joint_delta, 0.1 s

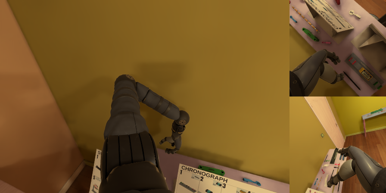R joints 28 54 21 122 73 -87 79, 498 -334 586, 40 76 -50, 86 -51 -8, 96, tips 15 -12 123, 21 106 124, 4 106 125, -13 107 122, -28 104 102. L joints -4 93 -27 113 85 -67 -17, 274 469 213, -57 37 -73, -53 51 68, 39, tips 15 -20 125, 23 -74 126, 6 -74 126, -10 -40 66, -22 -39 60. Torso joints 834. Base. Head 77 32. Camera 70 88 807, 19 83 -52, 98 -22 0

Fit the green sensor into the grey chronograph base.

L506537484520492570594499t500500500i500500500m500500500r500500500l500501499 B500500500
